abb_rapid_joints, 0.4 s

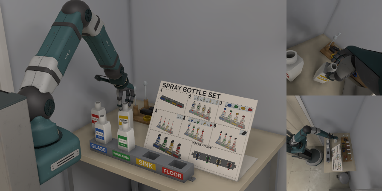R joints -13 47 97 -2 12, 668 165 143, -1 13 -99, 100 6 0, 39, tips 16 20 125, 24 74 125, 6 73 125. Torso joints 743. Base. Camera -677 -946 889, 74 56 -38, 59 -81 -4
MoveAbsJ [-13.2,46.7,97.4,-1.7,12.3], vmax, fine, tool0;
g_MoveTo 38.7;
Set_thumb [15.6,19.8,124.6];
Set_index [23.9,73.9,125.1];
Set_middle [6.5,73.1,125.3];
Set_torso [743.2];
Set_base [0.0,0.0,0.0];

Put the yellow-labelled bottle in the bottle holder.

MoveAbsJ [-13.1,46.6,97.5,-1.7,12.3], vmax, fine, tool0;
g_MoveTo 25.6;
Set_thumb [15.1,26.9,124.6];
Set_index [23.7,67.5,125.1];
Set_middle [6.4,65.0,125.2];
Set_base [-0.1,0.0,0.0];
